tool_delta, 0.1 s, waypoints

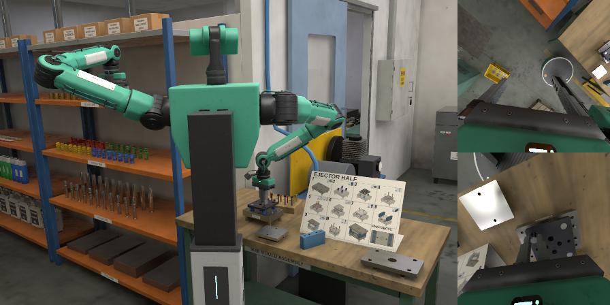R 147 649 1812, 0 100 0, -67 0 75, 14. L -525 131 1786, 0 100 0, 100 0 -10, 110. Base. Camera 773, -1 22 98, 100 4 0

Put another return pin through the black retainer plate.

R500501510499500499486 L500500500500500500500 B500501500
